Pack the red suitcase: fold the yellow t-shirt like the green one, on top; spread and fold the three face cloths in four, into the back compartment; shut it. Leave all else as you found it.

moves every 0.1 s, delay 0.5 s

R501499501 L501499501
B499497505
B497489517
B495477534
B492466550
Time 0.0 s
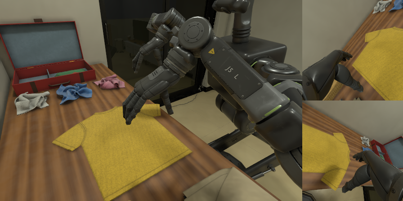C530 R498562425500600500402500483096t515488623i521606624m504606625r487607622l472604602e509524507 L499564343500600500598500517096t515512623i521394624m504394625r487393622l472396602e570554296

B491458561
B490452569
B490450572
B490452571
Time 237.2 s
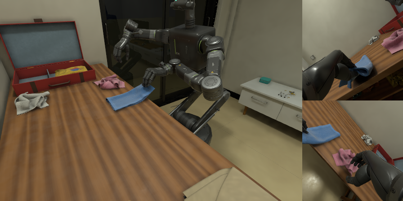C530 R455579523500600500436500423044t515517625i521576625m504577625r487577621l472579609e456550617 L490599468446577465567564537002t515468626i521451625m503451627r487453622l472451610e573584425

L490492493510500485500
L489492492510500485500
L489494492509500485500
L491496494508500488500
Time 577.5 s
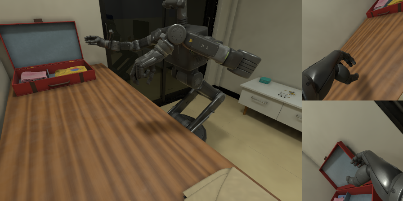C530 R378558580408498460461481590044t515517624i521576625m504576625r488577621l472578609e470582643 L492569409490599498598510519030t515476625i524431625m506431625r490460566l479461559e593551411

R484502513491513495500
R488501509494510497500
hold
R499499503
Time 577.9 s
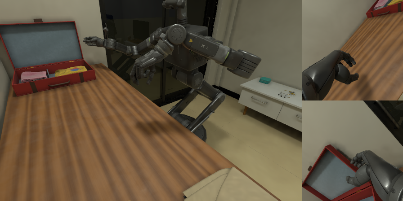C530 R372560587402501481481498598044t515517624i521576625m504576625r488577621l472578609e465593629 L492569409490599498598510519030t515476625i524431625m506431625r490460566l479461559e593551411

R501499502499500500500
R501499501
hold
R500499501
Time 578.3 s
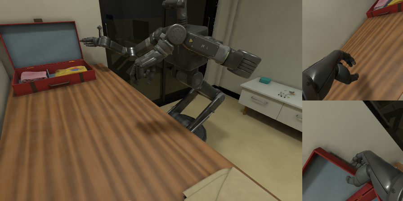C530 R365561592400506496497509600044t515517624i521576625m504576625r488577621l472578609e460595619 L492569408490599498598510519030t515476625i524431625m506431625r490460566l479461559e593551411

R498499504
R496499508
R493500511
R491500511
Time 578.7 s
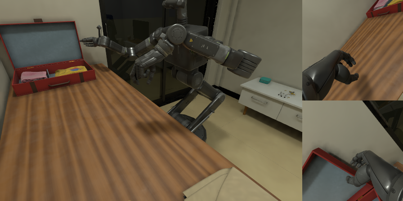C530 R365561592400506497497510599044t515517624i521576625m504576625r488577621l472578609e459595618 L492569409490599498598510519030t515476625i524431625m506431625r490460566l479461559e594551411

R490500510501501500500e498495504
R489499506
R489499500
R488499495
